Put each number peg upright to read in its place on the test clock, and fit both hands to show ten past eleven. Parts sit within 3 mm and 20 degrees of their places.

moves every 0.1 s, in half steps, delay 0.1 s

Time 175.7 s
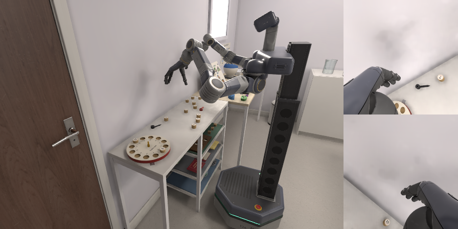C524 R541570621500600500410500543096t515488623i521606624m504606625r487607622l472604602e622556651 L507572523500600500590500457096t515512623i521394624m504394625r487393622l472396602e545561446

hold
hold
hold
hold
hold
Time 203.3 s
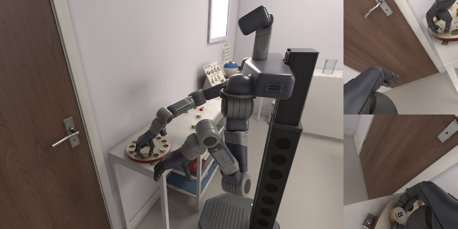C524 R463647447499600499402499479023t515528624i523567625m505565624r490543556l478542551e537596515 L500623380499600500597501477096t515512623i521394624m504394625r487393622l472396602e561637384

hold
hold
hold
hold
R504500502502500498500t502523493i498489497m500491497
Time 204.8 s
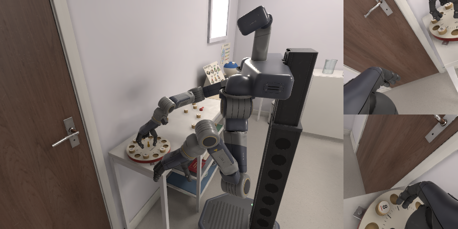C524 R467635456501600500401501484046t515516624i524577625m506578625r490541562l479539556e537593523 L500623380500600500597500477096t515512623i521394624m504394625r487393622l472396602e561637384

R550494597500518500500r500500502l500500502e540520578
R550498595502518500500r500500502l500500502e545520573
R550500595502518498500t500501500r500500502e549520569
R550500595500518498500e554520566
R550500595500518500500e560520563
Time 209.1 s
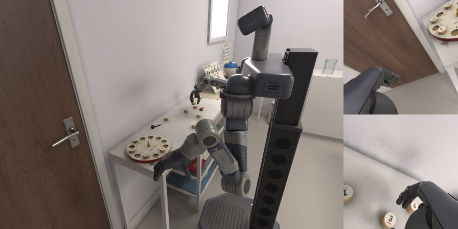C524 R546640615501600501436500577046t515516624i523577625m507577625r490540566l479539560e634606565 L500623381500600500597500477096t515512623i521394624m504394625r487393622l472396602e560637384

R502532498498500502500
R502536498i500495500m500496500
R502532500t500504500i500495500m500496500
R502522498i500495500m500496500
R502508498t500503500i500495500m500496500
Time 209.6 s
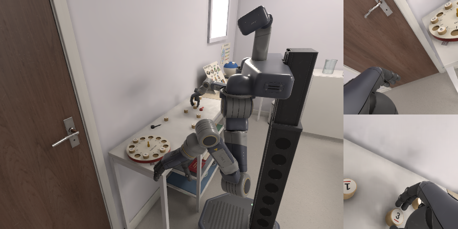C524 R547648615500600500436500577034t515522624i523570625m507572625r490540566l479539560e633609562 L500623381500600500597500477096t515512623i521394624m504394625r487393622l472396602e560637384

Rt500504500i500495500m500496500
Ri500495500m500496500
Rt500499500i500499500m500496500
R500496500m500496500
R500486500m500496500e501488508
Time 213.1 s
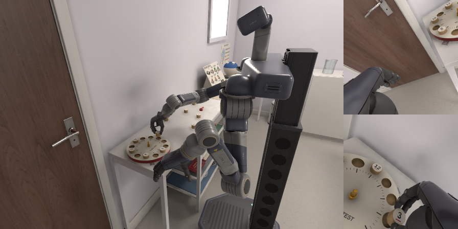C524 R476640492500600500415500553023t515526624i523565625m505565625r490543556l478542550e547601539 L500623380500600500597500477096t515512623i521394624m504394625r487393622l472396602e561637384

R504506502500500500500
hold
R502498500
hold
R502502504495502505500
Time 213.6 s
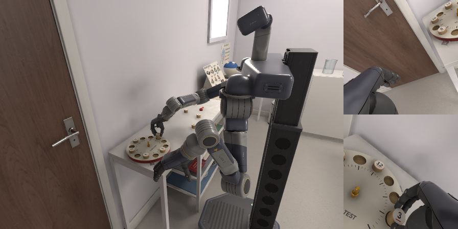C524 R476642492500600500415500553023t515526624i523565625m505565625r490543556l478542550e548602539 L500623380500600500597500477096t515512623i521394624m504394625r487393622l472396602e561637384

R503506506491504509500
R502508504
R502508502498502502500
R502508500
R502508500
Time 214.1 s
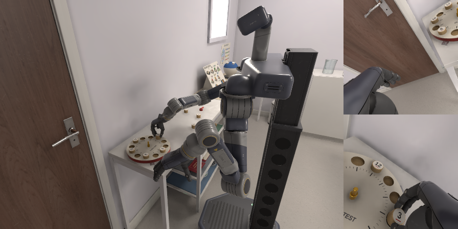C524 R476644492496600496417499555023t515526624i523565625m505565625r490543556l478542550e550605540 L500623380500600500597500477096t515512623i521394624m504394625r487393622l472396602e561637384

R502508500
R502508502
R502510502
R502512502
R502512502
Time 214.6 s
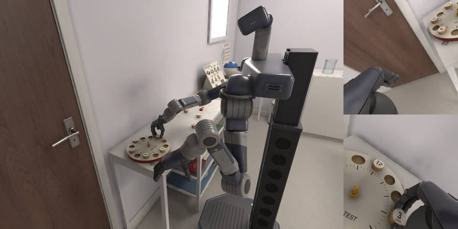C524 R476646492496600496417499555023t515526624i523564625m505565625r490543556l478542550e551605540 L500623380500600500597500477096t515512623i521394624m504394625r487393622l472396602e561637384

R502510502
R502512502
R502516502
R502518502
R502522502e500500500
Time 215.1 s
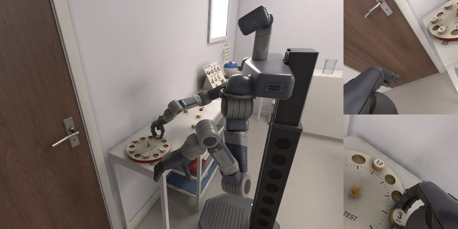C524 R476647492495600496417498555023t514526624i523564625m505564624r490543556l478542550e551606540 L500623380499600500597500477096t515512623i521394624m504394625r487393622l472396602e561637384

R504524502
R500500502500500500500t504534487i498484494
R502500502500500498500
hold
hold
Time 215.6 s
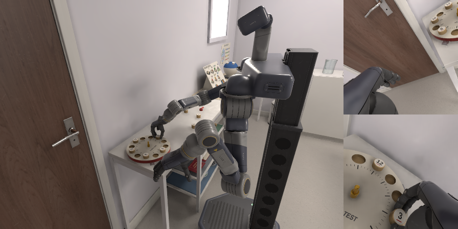C524 R475647492496600496417499555023t515525624i524563625m505564624r490543556l478542550e551605540 L500623380500600500597500477096t515512623i521394624m504394625r487393622l472396602e560637384

hold
hold
Rt504532488i497485495m500487495
R504500502500500498500t502516496i499493498m500494498
Rt500499500i501500500m500500501
R502498502t500498500i500501500m500501500
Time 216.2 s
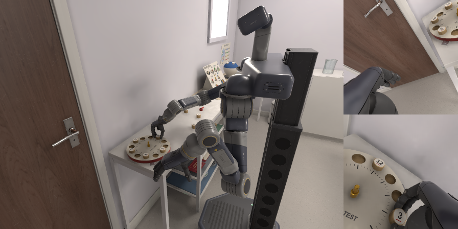C524 R476647492497600496417500555024t515525624i524564625m505565624r490543556l478542550e551605540 L500623380500600500597500477096t515512623i521394624m504394625r487393622l472396602e561637384

R502494500t500497500i500503500m500503500
R502482500502500500500t500497500i499504500m500504500
R504466502504500498500t500493500i500510500m500510500r500498502l500498502
R507452511503502496500t500493500i500510500m501510500r500499504l500499503
R515448526503504496500t500495500i500508500m501507500r500497505l501498506
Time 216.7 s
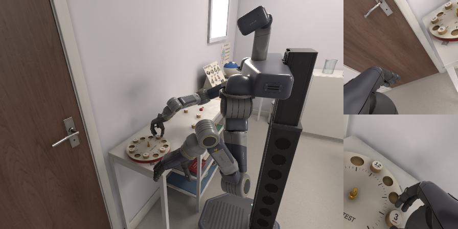C524 R476642493498600497417500555038t515519624i524571625m505572625r490542557l478541551e549603539 L500623380500600500597500477096t515512623i521394624m504394625r487393622l472396602e561637384

R529458557504510498500r500499506l501498504
R542472582504516498500l501497504e532498551
R547486593502518498500t500501500r500500504l501499503e545504557
R550494595500518500500r500500502e555510556
R550498595500518500500r500500502e563514551
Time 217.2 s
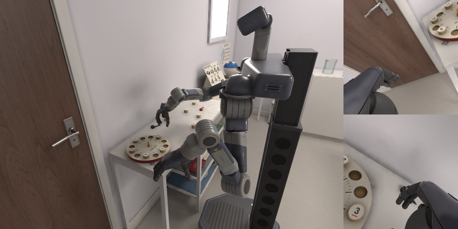C524 R486634514500600500425500566046t515516624i524577625m506577625r490540564l479538558e558602552 L500623381500600500597500477096t515512623i521394624m504394625r487393622l472396602e560637384

R550500595500518500500r500500502l500500501e564514545
R548500595500518500500l500500501e566512542
R550500595500518498500e567510538
R550498595502516498500e566508532
R548498595502516500500e568506528
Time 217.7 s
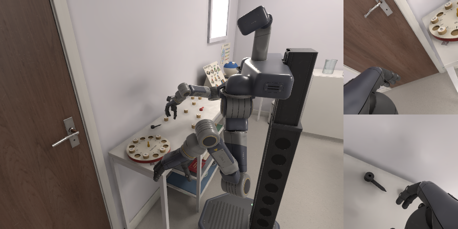C524 R498634538500600499436501577045t515517624i524577625m506577625r490540566l479539559e573605562 L500623380500600500597500477096t515512623i521394624m504394625r487393622l472396602e561637384

R548500595500518500500e567506524
R550500595500518500500e567504520
R550498595500518500500e564502516
R547498593500518500500e562500513
R547500593502518500500e558500509
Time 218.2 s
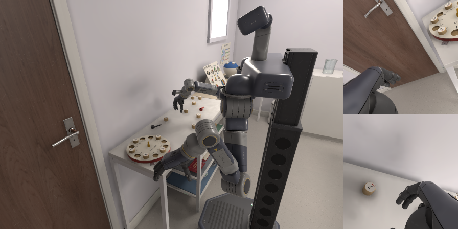C524 R511634564500600499450501587045t515517624i524577625m506577625r490540566l479539559e592607568 L500623381500600500597500477096t515512623i521394624m504394625r487393622l472396602e561637384

R548500595502518500500e553498508
R550498595500518500500e551496506
R549498593500518500500e547496502
R549498593502518500500e540494501
R548498595502518500500e534492502
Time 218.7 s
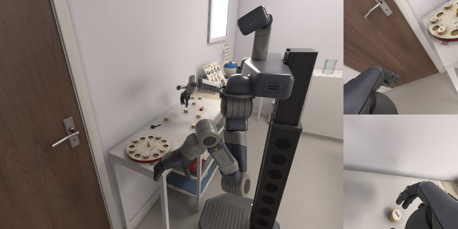C524 R524634590500600499465501594045t515517624i524577625m506577625r490540566l479539559e607606570 L500623381500600500597500477096t515512623i521394624m504394625r487393622l472396602e561637384

R547498593500518500500e531492502
R547500593500518500500e525490505
R547498593502518500500e521488506
R549498593502518500500e517486506
R549498593502516500500e511484507
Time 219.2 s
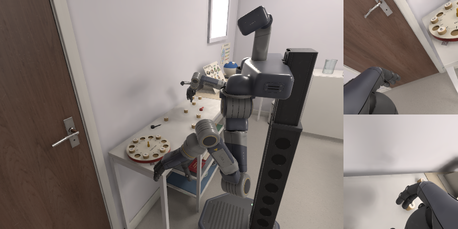C524 R537634616501600500482501598045t515517624i524577625m506577625r490540566l479539559e615604571 L500623381500600500597500477096t515512623i521394624m504394625r487393622l472396602e561637384

R549498593500518500500e505484507
R547498593500518502500e499480510
R547498593502518500500e495478511
R547498593502518500500e488474514
R547498591502518500500
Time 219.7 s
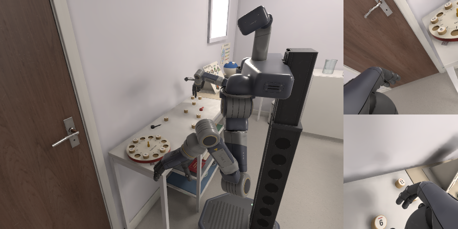C524 R550634642501600499498501600045t515517624i524577625m506577625r490540566l479539559e616598574 L500623381500600500597500477096t515512623i521394624m504394625r487393622l472396602e561637384

R547500591502518500500
R545504589502516500500
R540512582502514500500
R535520570502514500500
R524528546502510500500
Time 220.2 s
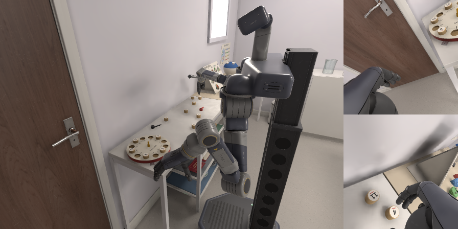C524 R563637669500600499515501599045t515517624i524577625m506577625r490540566l479539559e605589578 L500623381500600500597500477096t515512623i521394624m504394625r487393622l472396602e561637384

R513530523
R505520507502502500500
hold
hold
hold
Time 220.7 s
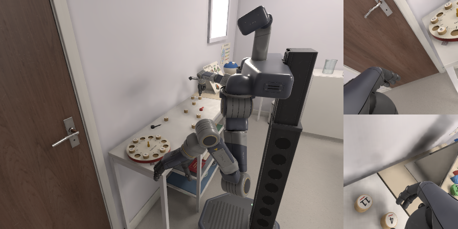C524 R565641672500600499518500598045t515517624i524577625m506577625r490540566l479539559e601588578 L500623381500600500597500477096t515512623i521394624m504394625r487393622l472396602e561637384

R502512496t500505500i499495500m500496500
R501526494
R502532496i500495500
R502526498t500504500i500495500m500496500
R502518496i500495500
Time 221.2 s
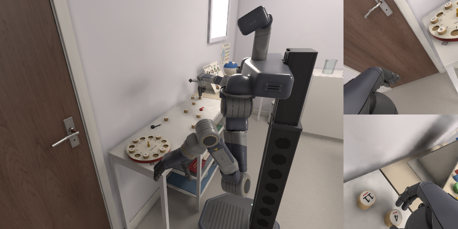C524 R565647672501600500518500598036t515521624i524572625m506573625r490540566l479539559e600590577 L500623381500600500597500477096t515512623i521394624m504394625r487393622l472396602e561637384

Rt500503500i500495500m500496500
R500500498t500503500i500495500m500496500
Rt500504500i500495500
Rt500499500i500501500m500496501
R502494498i500501500m500496501
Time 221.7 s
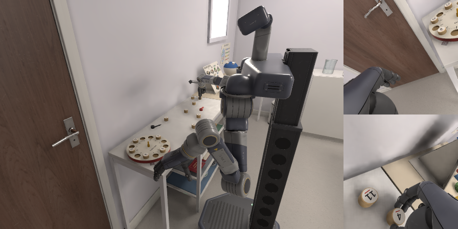C524 R565649672501600500518500598028t515524624i524566626m506567625r490540566l479539559e599591577 L500623381500600500597500477096t515512623i521394624m504394625r487393622l472396602e561637384

R502484498m500496500
R502468498t501507499i500496499m500498499
R499450494502498502500t501519496i499491498m500494497r500500497l500501498e523486507
R499444488500496502500t501519496i499491498l501500497
R499462490500496500500t501520494i498490497m500492496r500500497
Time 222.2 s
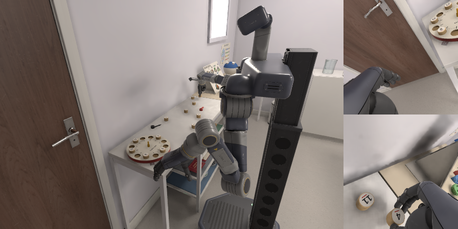C524 R564641671500600500517500599025t515525624i524566625m506565625r490540565l479539558e602590578 L500623381500600500597500477096t515512623i521394624m504394625r487393622l472396602e561637384

Rt502522493i498488496m500490495r500500497l501501497
Rt503523493i498487496m500489495r500500497l501500497
hold
R499494494500498500500r500500497l500500498
R491480473500486500500l500500498
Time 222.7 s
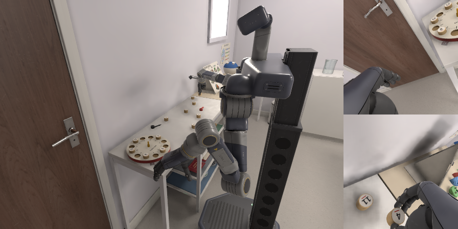C524 R564638670500600500515500599024t515526624i524565625m507564624r490540561l480539554e605589578 L500623381500600500597500477096t515512623i521394624m504394625r487393622l472396602e561637384

R480468448500472500500
R476472432500466500500t503525492m499489496r500501498l500501498
R473482429500464500500t504529490i497485495m499487495l500501499e551524486
R471492429498462500500t504532488i497484494m499486494
R469498429498460500500t504533487i497483494m499485494r499501499l500501499
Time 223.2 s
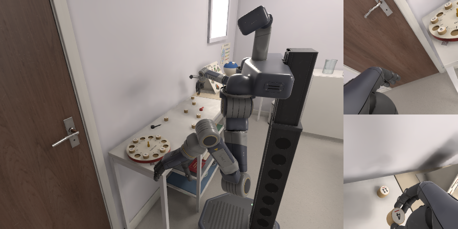C524 R558633656501600501488499599024t515526624i524565625m506564625r491541558l479540552e616594575 L500623381500600500597500477096t515512623i521394624m504394625r487393622l472396602e561637384

R471500429498460500500
R471500429498462502500
R471498429500462502500i498482494r500501499l500501500e524516485
R471498429500462500500
R474498431498462500500
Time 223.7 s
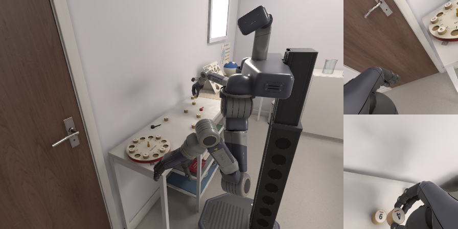C524 R550633636500600501452499588023t515527624i524565625m505564625r490542556l478542551e625601571 L500623381500600500597500477096t515512623i521394624m504394625r487393622l472396602e561637384

R472498431498462500500
R472498431500464500500
R471500429500462500500e509508493
R474500431498462500500e507504495
R474498431498462500500e503506496
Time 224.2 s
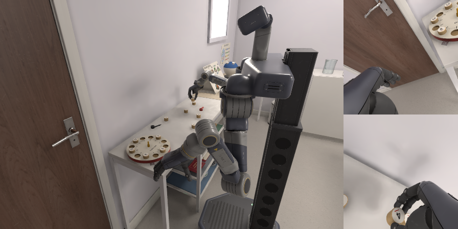C524 R541633616500600501422500563023t515527624i525565625m505564625r490542556l478542551e629605567 L500623381500600500597500477096t515512623i521394624m504394625r487393622l472396602e561637384

R471498429498462500500e500506496
R472498431500462500500e496504498
R472498431500462500500e494504501
R472498431500462500500e492504501
R471498429498464500500e488504501
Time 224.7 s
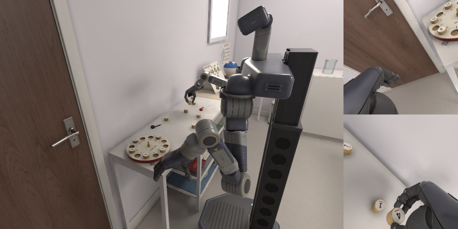C524 R534633599500600501406500534023t515527624i525565625m505564625r490542556l478542551e628606567 L500623381500600500597500477096t515512623i521394624m504394625r487393622l472396602e561637384

R471500429498464500500e486502504
R472500431500462500500e483500506
R472498431500462500500e481500506
R474498431498462500500e477500507
R474498431498462500500e473500507
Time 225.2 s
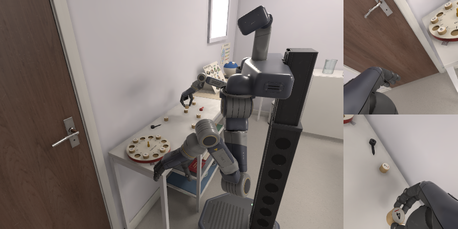C524 R526633580501600500400501499023t515527624i525565625m505564625r490542556l478542551e624606568 L500623381500600500597500477096t515512623i521394624m504394625r487393622l472396602e561637384

R472498431500462500500i496481493r500501499e469498510
R472500431500462500500e467496510
R472500431500464500500e465496508
R472498431500464502500e461496507
R474498431498462502500e457494507
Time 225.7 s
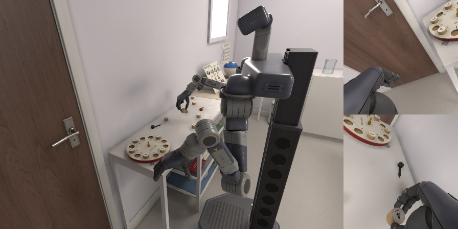C524 R518633561501600501407501464023t515527624i524566625m505564625r490543556l478542551e615606570 L500623381500600500597500477096t515512623i521394624m504394625r487393622l472396602e561637384

R474498431498462500500
R472498431500462500500
R472498431500462500500
R472498431500464500500
R474498431498464500500e439488499
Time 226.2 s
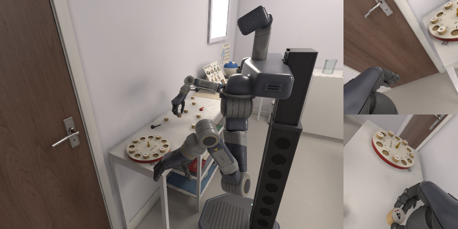C524 R509633540500600500428501431023t515527624i524566625m505564625r490543556l478542551e598603571 L500623381500600500597500477096t515512623i521394624m504394625r487393622l472396602e561637384

R474500431498462500500e437484497
R474500431500462502500
R472498431500462502500
R472498433500464500500
R474500433500464500500
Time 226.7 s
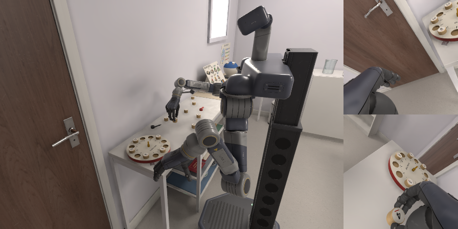C524 R501633523500600500454500411023t515527624i524566625m505564625r490543556l478542551e583601570 L500623381500600500597500477096t515512623i521394624m504394625r487393622l472396602e561637384

R474500431500462502500
R474498431500462502500e428480468
R474498431500464500500e427476462
R474500433498462500500e426478455
R474500433498462500500
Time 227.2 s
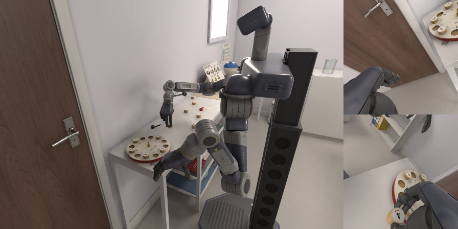C524 R494633504500600500488500401023t515527624i524566625m505564625r490543556l478542551e564596561 L500623380500600500597500477096t515512623i521394624m504394625r487393622l472396602e561637384

R472502433500464502500
R474506433500464502500
R476518436500466500500
R480528448500472500500
R488536469500482502500
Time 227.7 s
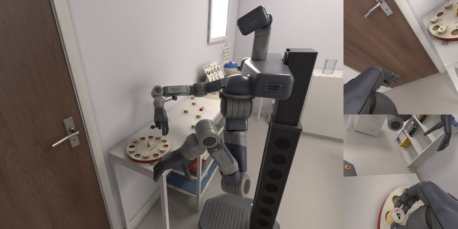C524 R486636486500600500522500403023t515527624i524566625m505564625r490543556l478542551e546592544 L500623380500600500597500477096t515512623i521394624m504394625r487393622l472396602e561637384

R499538490
R504524500
R502508502500500500500
hold
hold
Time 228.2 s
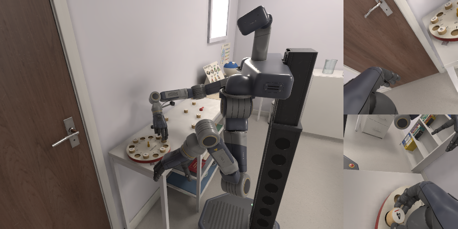C524 R485643483500600500528500404023t515527624i524566625m505564625r490543556l478542551e543593538 L500623381500600500597500477096t515512623i521394624m504394625r487393622l472396602e561637384

hold
Rt503531488i497480493m501486494
R504496503
hold
hold
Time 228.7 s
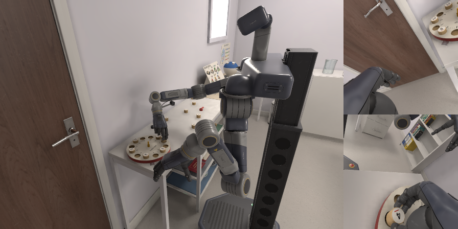C524 R485642483500600500528500404023t514527624i525565625m506564625r490543556l478542551e543593538 L500623380500600500597500477096t515512623i521394624m504394625r487393622l472396602e561637384

R502500502
hold
hold
R502498500500504498500e496492500
R500498498501510492500
R498500500501514488500
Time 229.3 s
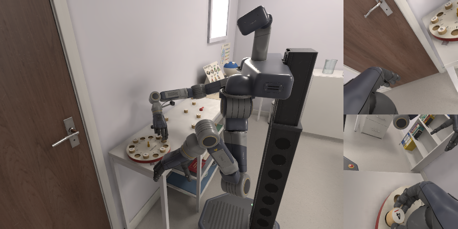C524 R485642483501600500526500403023t514527624i525565625m506564625r490543556l478542551e543593538 L500623380500600500597500477096t515512623i521394624m504394625r487393622l472396602e561637384

R498504498501516488500
R500508498501512492500t505532488i496480492
R502508500
R502508502
R502508502
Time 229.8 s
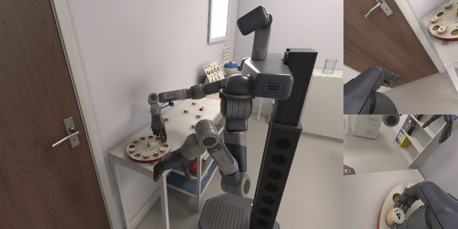C524 R484644483509600500516499401023t514527624i525565625m506564625r490543556l478542551e542593536 L500623380500600500597500477096t515512623i521394624m504394625r487393622l472396602e561637384

R502508502
R502510502
R502512502
R504514502
R504514502
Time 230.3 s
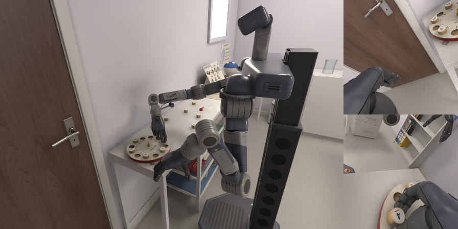C524 R484645483509600500516499401023t514526624i525565625m506564625r490543556l478542551e542593536 L500623380500600500597500477096t515512623i521394624m504394625r487393622l472396602e561637384

R502516502
R502518502
R504520502
R504520502
R502520504t506533487m500487494
